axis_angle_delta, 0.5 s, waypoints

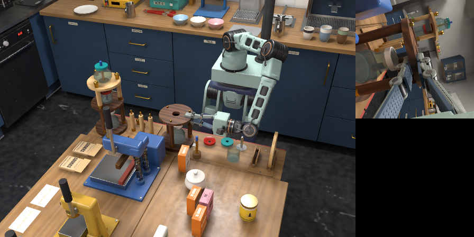R 513 -78 160, 2 -100 1, 0 1 100, 11. Base. Camera 1775 402 1172, -74 -31 -60, -37 93 -3

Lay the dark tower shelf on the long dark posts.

position: 0.0 0.0 -0.3; rotation: -0.99 0.09 0.09 0.2; gripper: 0.0
base: 0.0 0.0 0.0
